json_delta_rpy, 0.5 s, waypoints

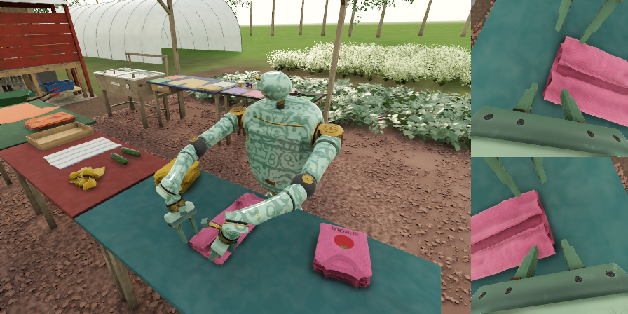R 664 -75 58, 1 42 -91, 99 -13 -5, 45. L 668 60 61, 2 -44 -90, -99 -13 4, 46. Base. Camera 1119 493 786, -71 -52 -48, -59 81 -2

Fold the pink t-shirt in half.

{"right": {"position": {"x": -0.2, "y": 1.1, "z": -41.7}, "rotation": {"roll": 0.3, "pitch": -0.2, "yaw": -0.1}}, "left": {"position": {"x": -0.6, "y": 1.7, "z": -42.5}, "rotation": {"roll": 0.3, "pitch": -0.3, "yaw": 0.0}}, "base": {"forward": 0.0, "left": 0.1, "turn_left": 0.0}}
